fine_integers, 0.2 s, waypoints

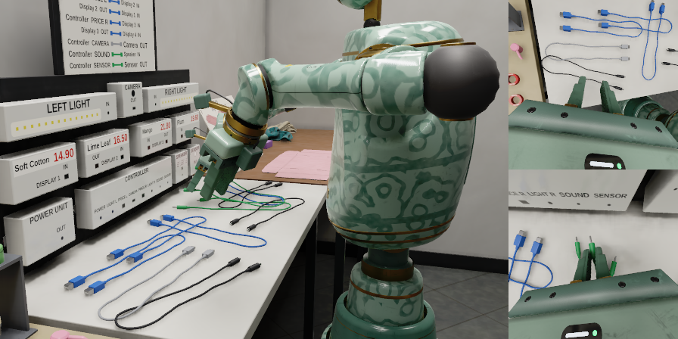R 541 -206 57, 51 6 -86, 13 -99 1, 10. L 362 351 202, 43 -26 -87, -50 -87 1, 28. Base. Camera 198 1179 425, 11 -97 -22, -99 -11 0
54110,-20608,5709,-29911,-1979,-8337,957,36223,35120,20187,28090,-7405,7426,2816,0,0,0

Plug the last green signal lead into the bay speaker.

54156,-21005,6309,-29921,-1972,-8351,0,36189,35098,20227,28091,-7408,7423,2815,8,-38,-4
